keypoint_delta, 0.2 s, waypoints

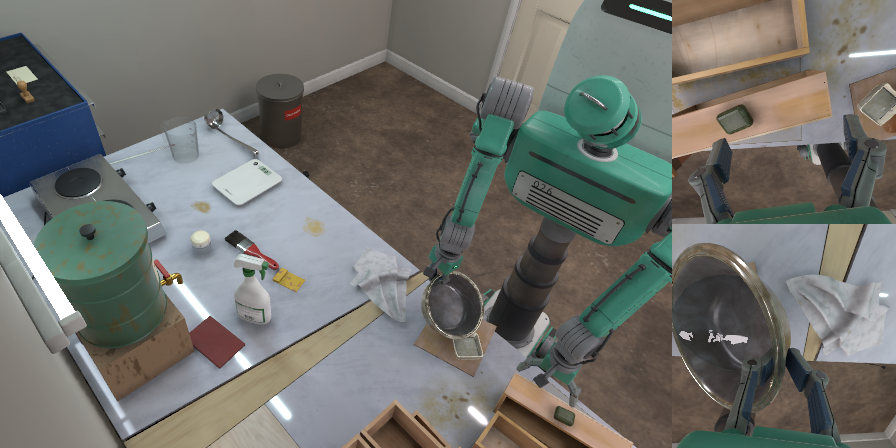R 339 1173 915, -7 100 6, -57 -9 82, 6. L 565 1163 592, 0 100 0, -76 0 65, 116. Base. Camera 1330, 3 72 69, 100 -5 0

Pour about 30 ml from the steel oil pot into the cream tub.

R498498503501499499507501490 L499500501501500499501500499
